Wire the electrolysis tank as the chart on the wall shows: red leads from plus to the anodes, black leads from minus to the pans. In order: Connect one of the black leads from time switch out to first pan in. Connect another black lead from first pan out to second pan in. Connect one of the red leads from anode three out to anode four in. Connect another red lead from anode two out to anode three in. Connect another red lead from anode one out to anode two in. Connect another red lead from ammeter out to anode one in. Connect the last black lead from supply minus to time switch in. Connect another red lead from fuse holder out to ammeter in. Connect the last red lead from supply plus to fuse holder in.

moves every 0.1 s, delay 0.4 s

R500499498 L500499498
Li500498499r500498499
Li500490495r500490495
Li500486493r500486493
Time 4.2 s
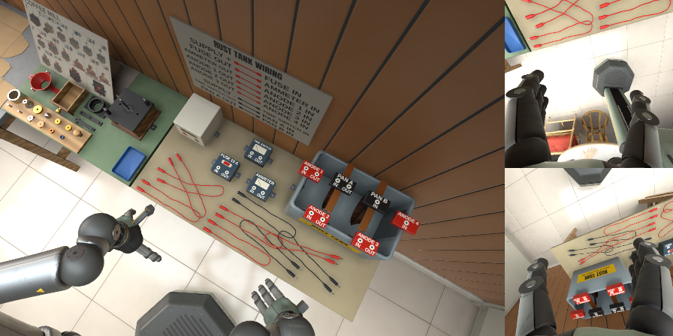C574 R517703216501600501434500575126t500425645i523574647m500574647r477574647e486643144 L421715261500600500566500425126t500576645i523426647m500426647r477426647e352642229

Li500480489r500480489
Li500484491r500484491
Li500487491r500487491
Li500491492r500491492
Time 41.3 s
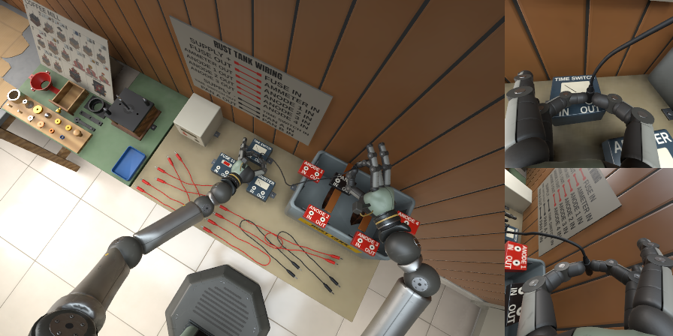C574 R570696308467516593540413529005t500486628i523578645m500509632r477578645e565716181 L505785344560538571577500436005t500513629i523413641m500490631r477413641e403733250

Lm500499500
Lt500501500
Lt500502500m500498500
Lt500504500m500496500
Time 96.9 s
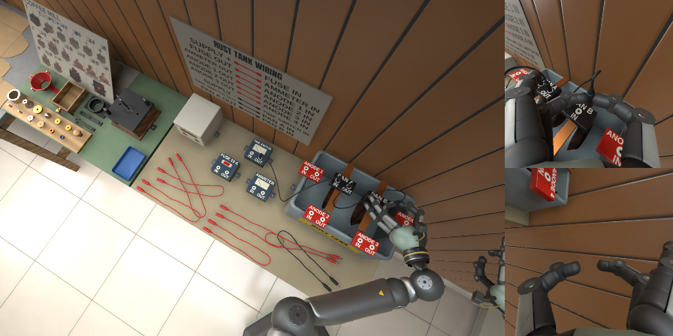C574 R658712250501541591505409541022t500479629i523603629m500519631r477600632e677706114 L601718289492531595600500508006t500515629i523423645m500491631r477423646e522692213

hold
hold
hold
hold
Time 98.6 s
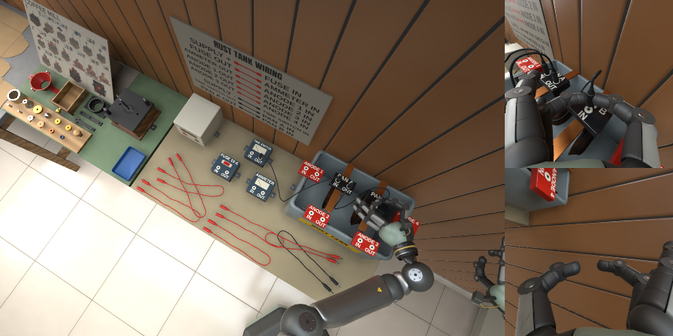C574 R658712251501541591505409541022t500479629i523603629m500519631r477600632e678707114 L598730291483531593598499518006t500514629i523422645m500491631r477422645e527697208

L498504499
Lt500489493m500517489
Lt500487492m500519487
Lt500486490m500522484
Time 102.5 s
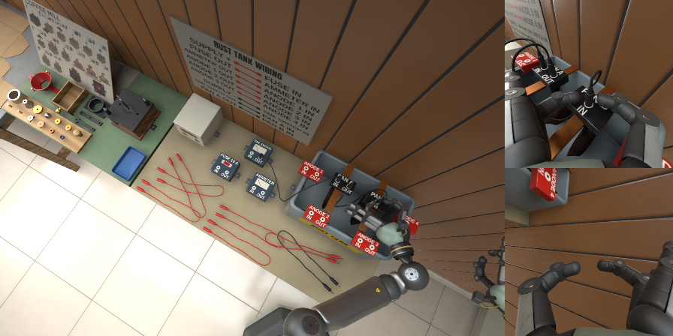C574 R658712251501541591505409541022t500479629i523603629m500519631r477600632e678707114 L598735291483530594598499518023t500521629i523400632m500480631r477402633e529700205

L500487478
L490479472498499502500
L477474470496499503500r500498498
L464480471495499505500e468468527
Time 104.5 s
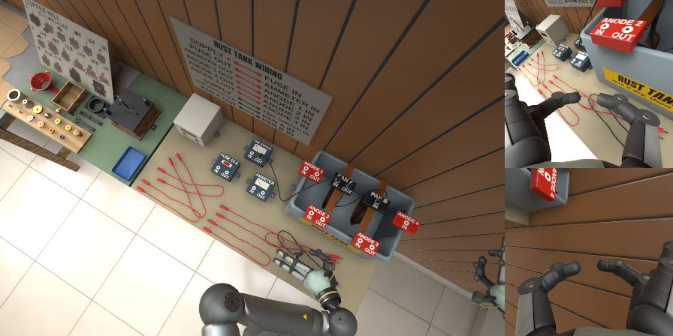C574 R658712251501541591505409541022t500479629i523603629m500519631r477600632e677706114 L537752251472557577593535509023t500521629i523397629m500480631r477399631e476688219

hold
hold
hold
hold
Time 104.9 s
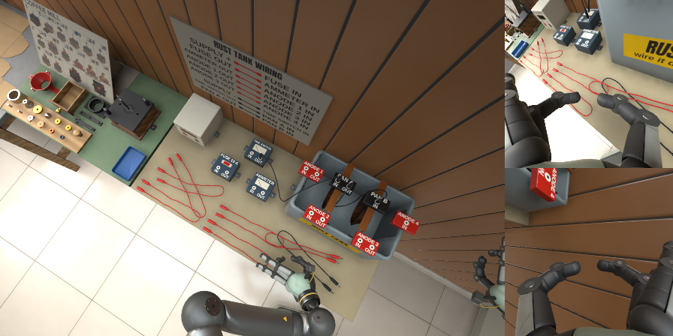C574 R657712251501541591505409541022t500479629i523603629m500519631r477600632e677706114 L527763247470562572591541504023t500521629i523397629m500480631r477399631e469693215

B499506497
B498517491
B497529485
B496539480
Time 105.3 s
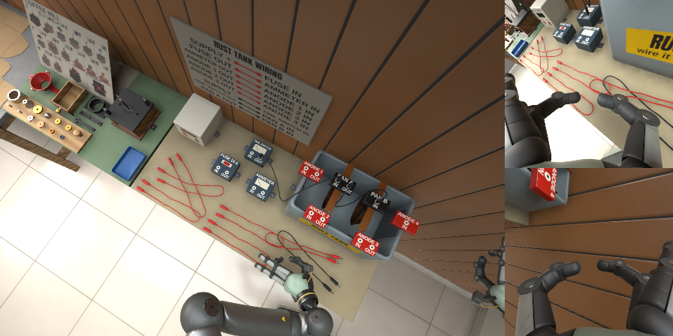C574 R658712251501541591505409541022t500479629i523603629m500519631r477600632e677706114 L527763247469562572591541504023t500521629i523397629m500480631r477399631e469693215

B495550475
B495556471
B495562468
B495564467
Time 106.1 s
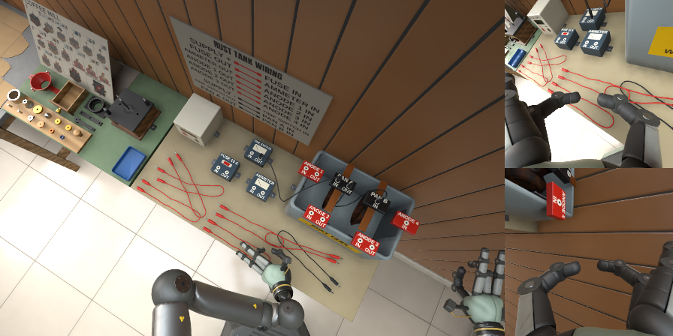C574 R639712242514541590511409540022t500479629i523603629m500519631r477600632e641707105 L509763256479562576591541492023t500521629i523397629m500480631r477399631e447693232

B495545477
B496534483
L501499498 B498523488
B499511494
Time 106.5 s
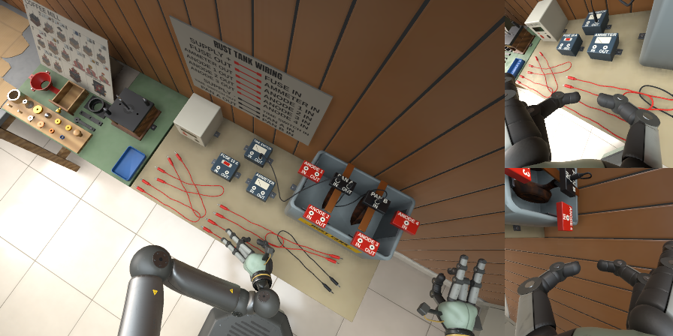C574 R626712238522541589514409539022t500479629i523603629m500519631r477600632e615707101 L498763264487562577590540483023t500521629i523397629m500480631r477399631e434693246

hold
hold
hold
hold
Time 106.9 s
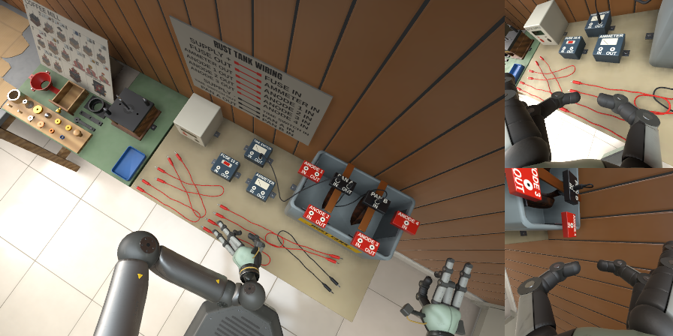C574 R619712237525541588515409538022t500479629i523603629m500519631r477600632e604707100 L492764268490562578589540480023t500521629i523397629m500480631r477399631e429693251

hold
hold
hold
hold
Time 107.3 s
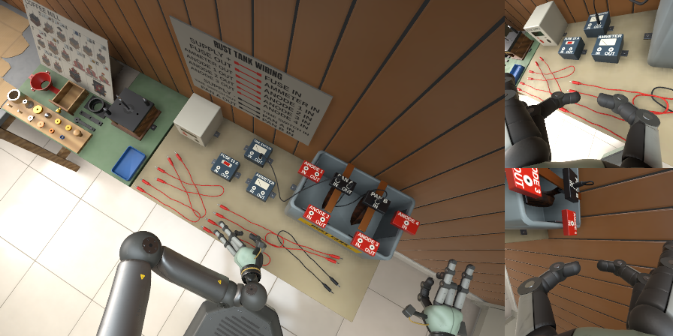C574 R621712236525541588516409538022t500479629i523603629m500519631r477600632e604706100 L494763267489562578589541480023t500521629i523397629m500480631r477399631e429693251

R490497500501502503500 L495503503498500502500
R479495502502504507500 L490506508496501504500
R468496505502507510500 L487508510492503508500
R460499507503509513500 L487508510488504511500
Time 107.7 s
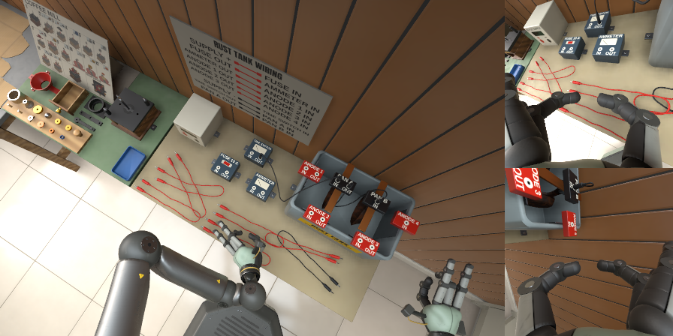C574 R620712236525541588516409538022t500479629i523603629m500519631r477600632e604706100 L493763267489562578589541480023t500521629i523397629m500480631r477399631e429693251

R457504507504509514500 L487509511487505512500
R458508507504509514500 L488508512487506512500
R460512506504509514500 L489507511486506511500
R461515506505510514500e476523510 L489508511485506511500
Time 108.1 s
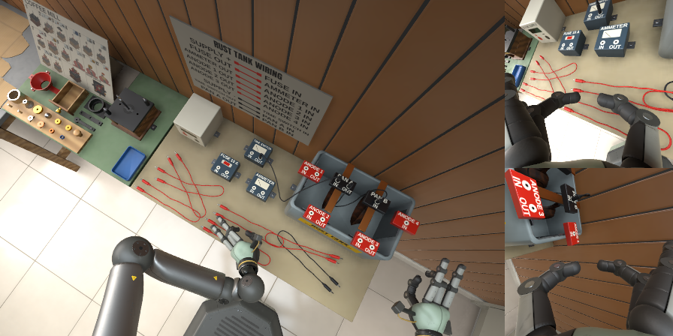C574 R608711238528542587532411532022t500479629i523603629m500519631r477600632e600712105 L489767271485569570583548472023t500521629i523397629m500480631r477399631e420702246

R462517506505510514500e480517506 L489508511486506511500
R463520506505510515500e485512507 L488508511486507511500
R465523505505510514500e491507511 L489508512485507510500
R467525504506510514500e494506517 L488509512484507509500
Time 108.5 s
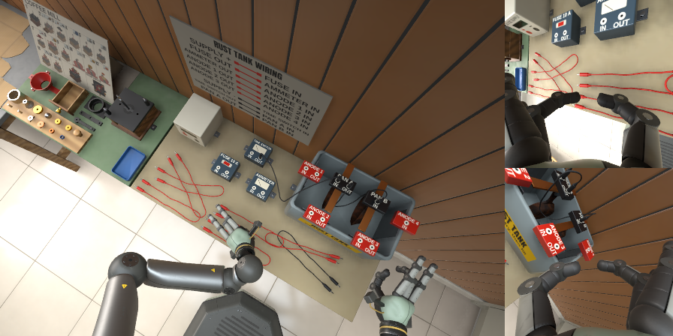C574 R591716241531542585554419521022t500479629i523603629m500519631r477600632e590723110 L483771277477580556572553454023t500521629i523397629m500480631r477399631e415715236

R470527504506510513500e490507522 L489509511484508508500
R471528504505511513500e482512524 L490509511485508507500
R472529503505511514500e473515522 L490509511485508507500
R474529503506510513500e469517517 L489509511484508507500
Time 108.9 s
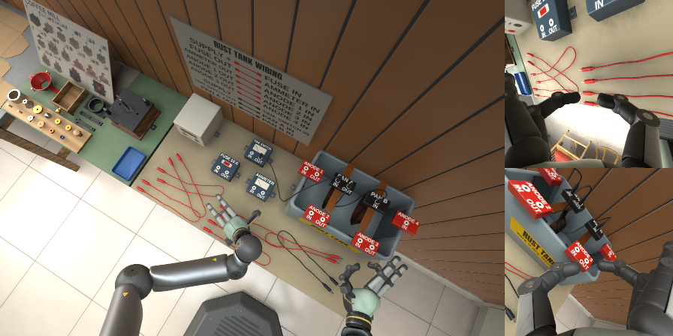C574 R575727244533543584573432506022t500479629i523603629m500519631r477600632e585727115 L478775282470587539558550436023t500521629i523397629m500480631r477399631e419722229

R479523502505508510500e473514511 L490509511484508505500
R485517501503506507500e479510507 L491510511484508505500
R493509500502504504500e488505504 L491512510484508505500
L493512509484507504500
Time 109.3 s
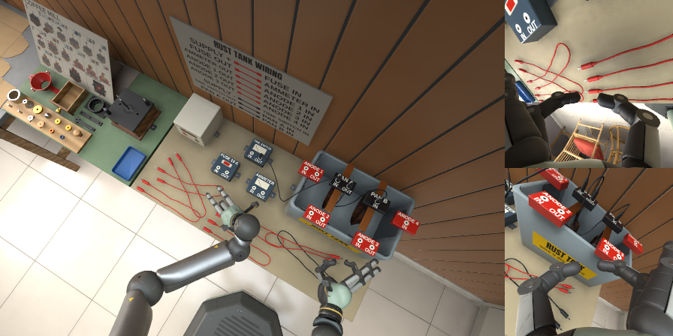C574 R563739246536544582585448490022t500479629i523603629m500519631r477600632e575733123 L473780287464591522545537419023t500521629i523397629m500480631r477399631e425726225

L495511505487506502500
R500499499 L498507503491505501500
L499503501
L500500500499501500500
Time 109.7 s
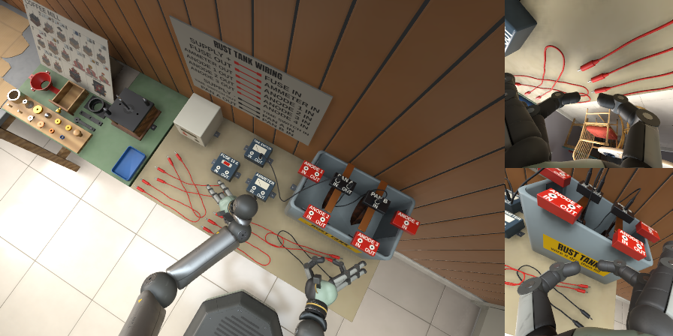C574 R559745247538544581587454483022t500479629i523603629m500519631r477600632e569736125 L469786291459591503533518407023t500521629i523397629m500480631r477399631e436727225

hold
hold
hold
hold
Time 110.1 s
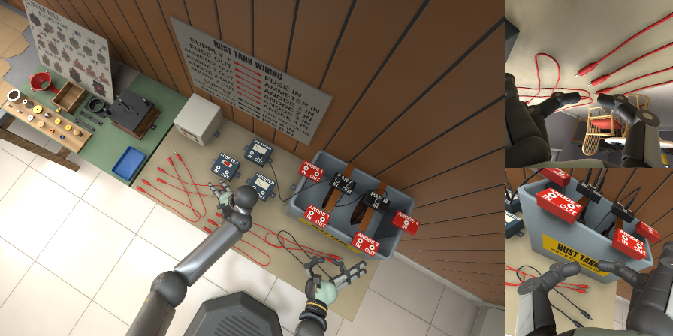C574 R559745247538544581587454483022t500479629i523603629m500519631r477600632e569736125 L468788292458591497528509405023t500521629i523397629m500480631r477399631e440726225

L500517505500499500500
L501533509
L503533505
L502523501
L500513499
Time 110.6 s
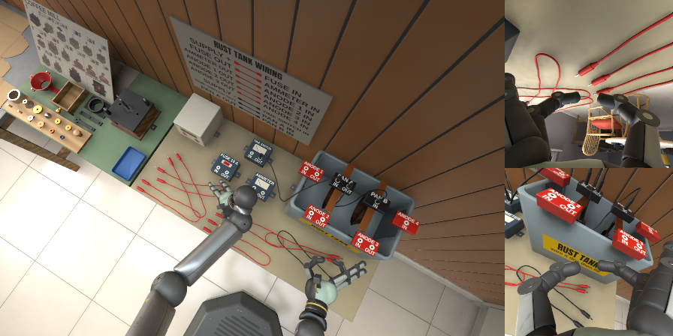C574 R559744247538544581587454483022t500479629i523603629m500519631r477600632e569736125 L468791293459591497529510405023t500521629i523397629m500480631r477399631e442726225

L499507499
L499507499t500498502m500504500r500498498
Lm500505500
Lt500498503m500505500
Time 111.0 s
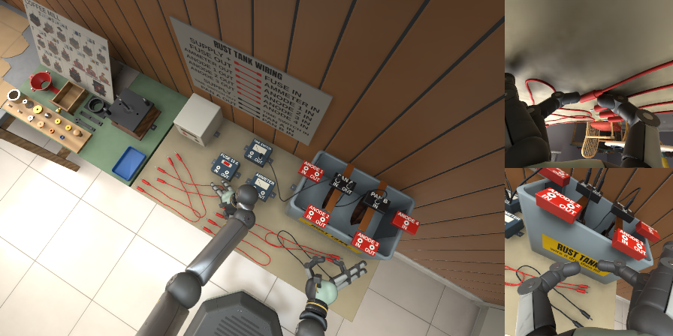C574 R559744247538544581587454483022t500479629i523603629m500519631r477600632e569736125 L469801295459591496529509405022t500520627i523397629m500480631r477399631e451724224

Lm500505500
Lt500499503m500505500
L497506499m500505500
Lt500498502m500505500
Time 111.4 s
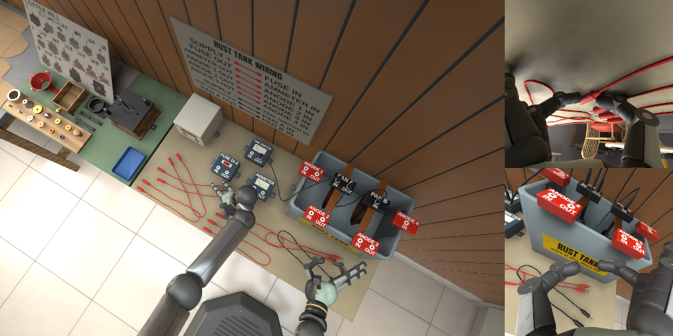C574 R559744246538544581587454483022t500479629i523603629m500519631r477600632e569736125 L469801294459591496529509405016t500518626i523397629m500484630r477400632e451724224

Lt500501502i500500501m500503499
Lt500497499i500504503m500509494r500500499
Lt500493497i500506505m500515490r500503503
Lt500491497i500506505m500516489r500506505
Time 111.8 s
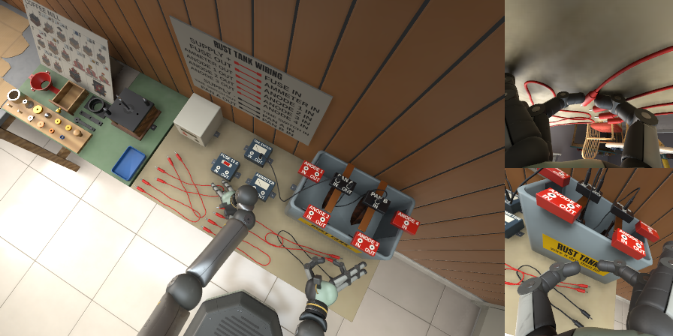C574 R559744246538544581587454483022t500479629i523603629m500519631r477600632e569736125 L469801294459591496529509405011t500517626i523397629m500488630r477400632e451724224

Lt500490498i500506505m500516491r500506504
Li500506505r500506504
Li500506505m500517490r500505503
Li500506505r500507504
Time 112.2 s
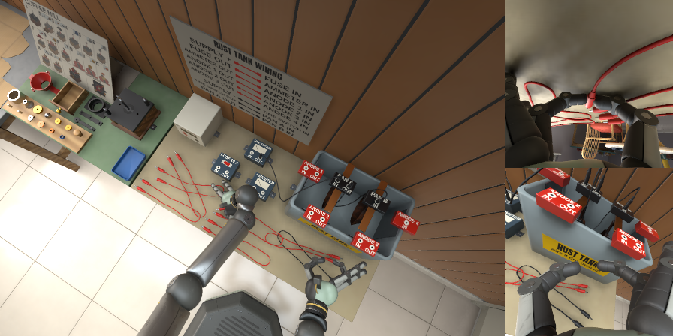C574 R559744246538544581587454483022t500479629i523603629m500519631r477600632e569736125 L469802295459591497529509405007t500515625i523399630m500491628r477404635e451725224

Rt500497500m500504500 L497502499i500506505r500507504
Rt500496500 L497497499r500507504
L496490499t500490496i500506505r500506503
L497481498t500488495i500506505m500519487r500505503
L501469496501498499500t500492497i500507505m500514491r500505502
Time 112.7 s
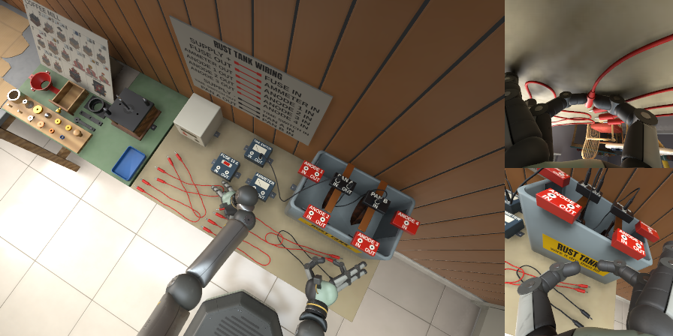C574 R559744246538544581587454483022t500479629i523603629m500519631r477600632e569736125 L470801295459591497529510405006t500515626i523400632m500491630r477412640e451725224

L506459494503497498500t500495499i500507505m500510495r500504502
L511457492506495496500t500494498m500512493r500502501
L513461490510491493500t500493496i500504503m500514491r500501500
L514465489511489491500t500492495i500502501m500515489
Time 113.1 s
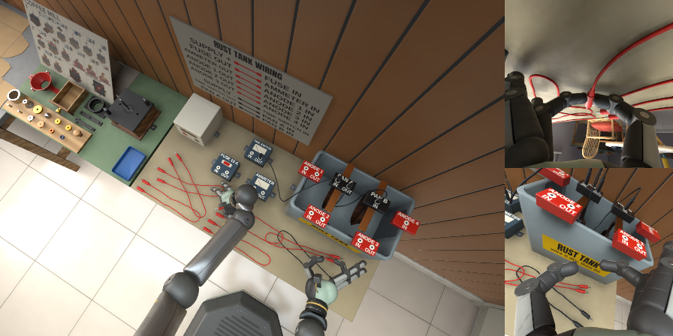C574 R559745247538544581587454484030t500476629i523603629m500523631r477600632e569736125 L469796295459591497529510405006t500514627i523406636m500491631r477419644e445726225

L515466488511489490500t500491494i500500499m500517488
L517467487511488489500t500489494m500519487e485503496
L517468487511488489500m500520486e489507490
L517468488510489489500e493508490
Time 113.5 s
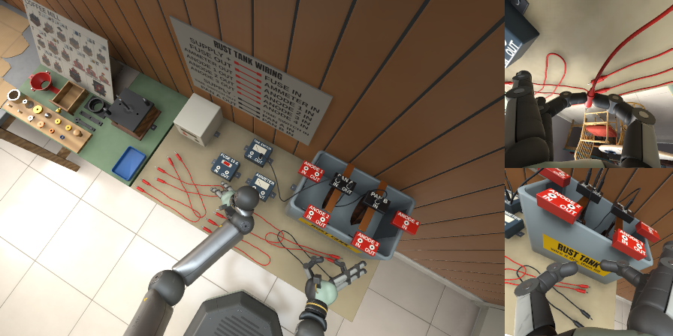C574 R559745247538544581587454483030t500475629i523603629m500523631r477600632e569736125 L474779292466594504539518410006t500514628i523412641m500491631r477422645e434726226

L517469488509489488500t500490494m500518487e496506492
L517470488509489488500t500491495m500517489e497504494
L518469488509488488500t500492495m500515490r500501500e497501498
L516472488507489488500t500496498m500510494r500501501
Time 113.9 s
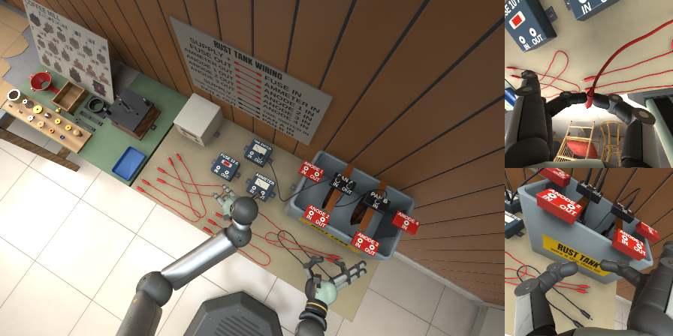C574 R559744247538544581587454483030t500475629i523603629m500523631r477600632e569736125 L481765287480597516557525422005t500514628i523416643m500491631r477423645e428728223

L512478491505492491500i500495497
L509483493504494493500
L509484493504495493500
L511481491504494491500
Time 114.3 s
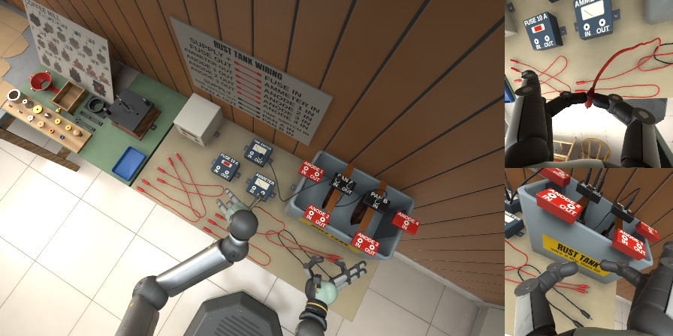C574 R559745247538544581587454483030t500475629i523603629m500523631r477600632e569736125 L489752282494596527574522436005t500514628i523416643m500491631r477423645e426729222

L514475489505491488500
L517470488506490486500t500495497r500499499
L518469488506490485500
L515473489504491486500
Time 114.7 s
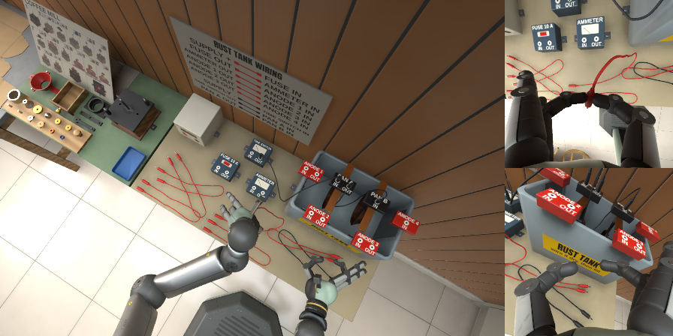C574 R559745247538544581587454483030t500475629i523603629m500523631r477600632e569736125 L494744280503594533582517445006t500514628i523413641m500491631r477423646e425728223

L512479490503493489500
L509483493502494491500
L509484494502495492500
L511480492503494490500
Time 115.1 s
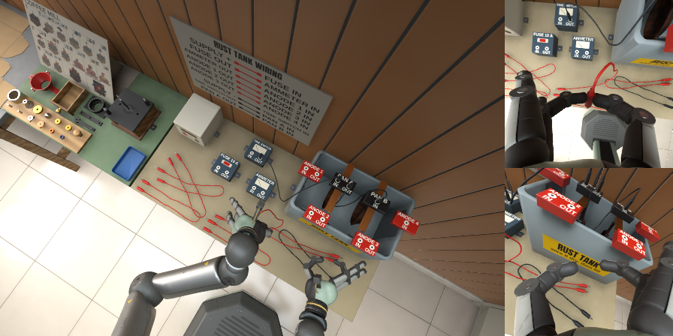C574 R559744247538544581587454483030t500475629i523603629m500523631r477600632e569736125 L502732275517589542591503458006t500514628i523412641m500491631r477423645e425726225

L514474489503493487500
L516470488503492484500
L516469488502491483500
R494497497 L515470488502492483500
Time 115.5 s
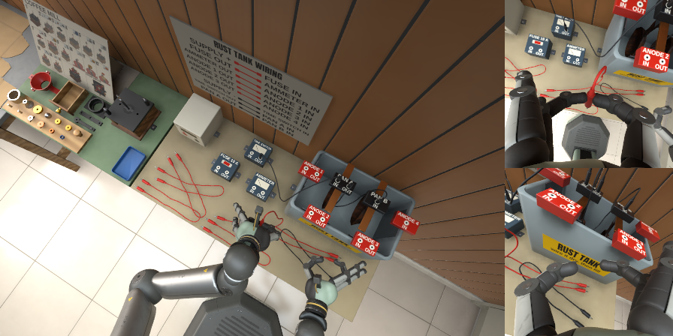C574 R559745247538544581587454483030t500475629i523603629m500523631r477600632e569736125 L506724273525585547594491467006t500514628i523412641m500491631r477422645e426724228

R484494493 L516469489502493483500e506491509
R470493488 L514472490501494484500
R457494483e452517504 L510477492500495487500
R450498480500502502500e433521495 L507481493500496490500
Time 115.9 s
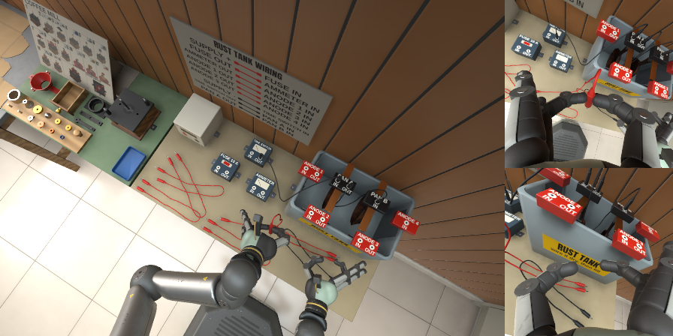C574 R559744247538544581587454483030t500475629i523603629m500523631r477600632e569736125 L513712268537576554593470478006t500514628i523412641m500491631r477422645e427722231

R449504479501504504500e439514494 L506482494501497491500
R453510482504506507500e454507496 L508479493500496489500
R455515483506509511500e459505494 L513473491499495485500
R458519485506511514500e461502493 L515468490500495482500
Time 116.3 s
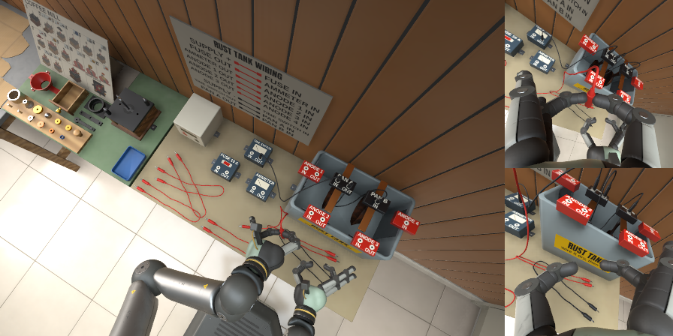C574 R544742241537544582588455484030t500475629i523603629m500523631r477600632e550742125 L519701265547566559586451486006t500514628i523412641m500491631r477422645e429718234

R459522486507511515500 L514466490500495481500
R461527487507511515500 L512466490499496481500
R464530489507511514500 L512467491498497481500
R471529494507509513500 L512465492498497481500
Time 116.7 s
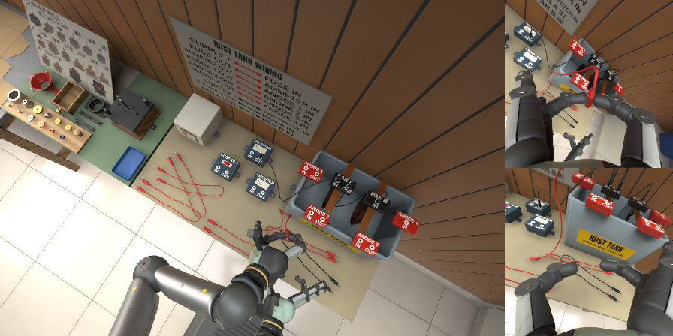C574 R524747234540544580591468472030t500475629i523603629m500523631r477600632e532744122 L523690262555556562576436491006t500514628i523412641m500491631r477422645e432715237

R482525499506507510500 L511464492498498481500
R492517501503505506500 L510463493497498481500
R498507501501502503500 L508464493497499481500m500509495
L506464494497499481500
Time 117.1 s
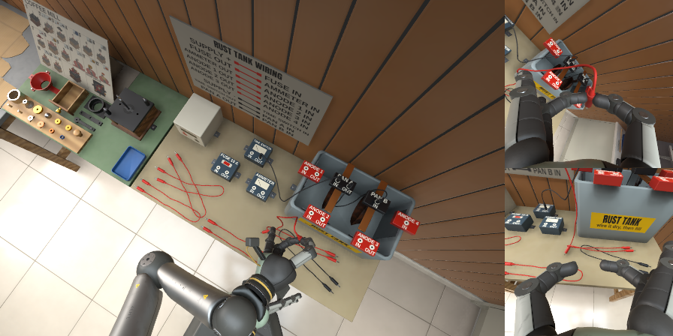C574 R508760229544545578589491455030t500475629i523603629m500523631r477600632e519744118 L529676259565540565555417496006t500514628i523412641m500491631r477422645e436712240

L505465495497500481500
L503467496497501483500
L502475497498501488500t500494496m500510494e521504492
L501484498499500492500t500495497m500509495e512499497
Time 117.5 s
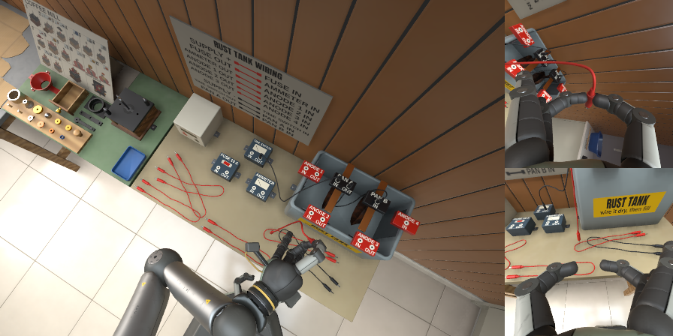C574 R505766230545545577586500449030t500475629i523603629m500523631r477600632e517743118 L533660257572523565530405502006t500514628i523412641m500491631r477422645e443710240

L501492498e505500498
L500498498e501502498
Le500502499
hold
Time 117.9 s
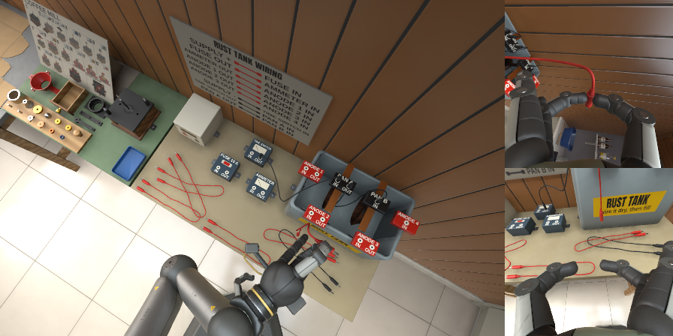C574 R505766229545546577586500450030t500475629i523603629m500523631r477600632e517743118 L534648256576510564508400505006t500514628i523412641m500491631r477422645e451712237

hold
hold
hold
L502499497
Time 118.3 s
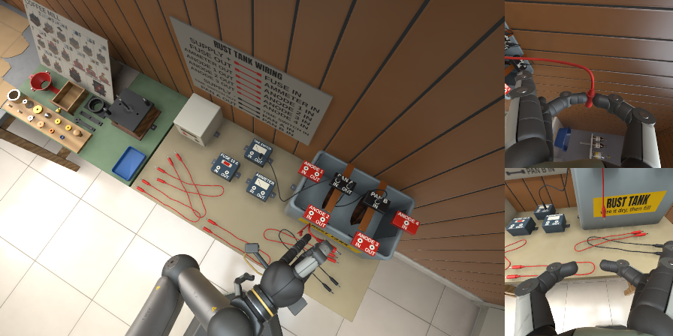C574 R505766230545546577586500450030t500475629i523603629m500523631r477600632e517743118 L534647256576509564507400506006t500514628i523412641m500491631r477422645e451712237

R501499499 L502499496
hold
hold
hold
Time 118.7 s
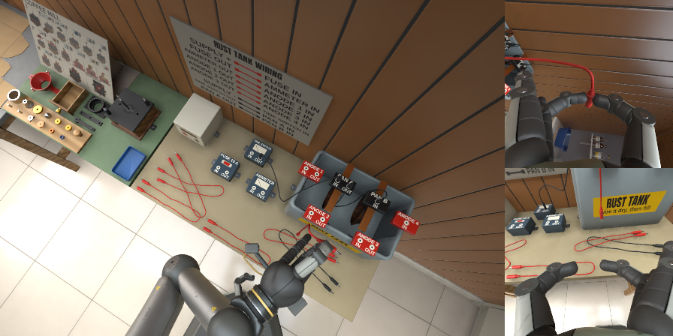C574 R505766230545546577586500450030t500475629i523603629m500523631r477600632e517743118 L534647256576509564507400506006t500514628i523412641m500491631r477422645e451712237

hold
hold
hold
hold
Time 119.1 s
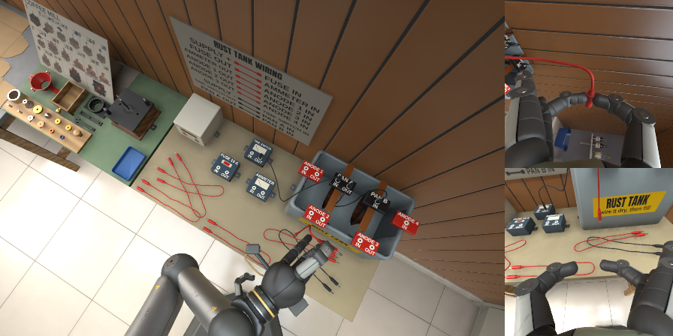C574 R505766230545546577586500450030t500475629i523603629m500523631r477600632e517743118 L534647256576509564507400506006t500514628i523412641m500491631r477422645e451711238

hold
hold
hold
hold
